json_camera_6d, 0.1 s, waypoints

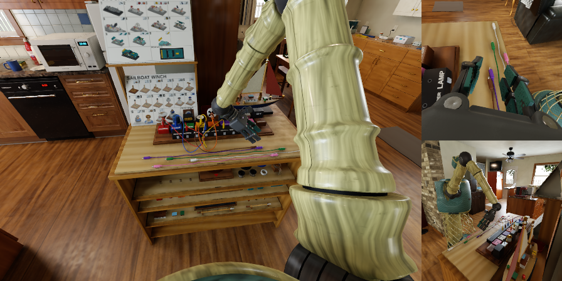R 218 -28 853, 75 55 37, -22 73 -64, 47. Base. Head -29 39. Camera 620, 0 -77 -64
{"arm": {"position": [0.218, -0.028, 0.853], "rotation": [0.623, -0.400, -0.672, -0.221, 0.734, -0.642], "gripper": 0.047}, "base": [0.000, 0.000, 0.000], "head": [-0.514, 0.689]}

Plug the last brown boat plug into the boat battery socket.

{"arm": {"position": [0.216, -0.024, 0.856], "rotation": [0.601, -0.450, -0.660, -0.172, 0.734, -0.657], "gripper": 0.017}, "base": [0.000, 0.000, 0.000], "head": [-0.519, 0.679]}
